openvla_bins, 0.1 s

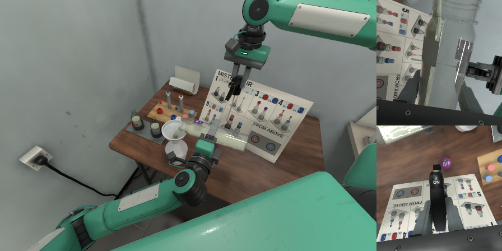R 165 -142 521, 0 65 76, -83 -42 36, 21. L 90 13 523, 41 -69 59, -2 -65 -76, 55. Base. Head -18 49. Camera 668, 0 -65 -76

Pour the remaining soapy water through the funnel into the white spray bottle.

128 128 128 128 128 128 0 128 127 127 129 129 127 105 128 128 128 128 128
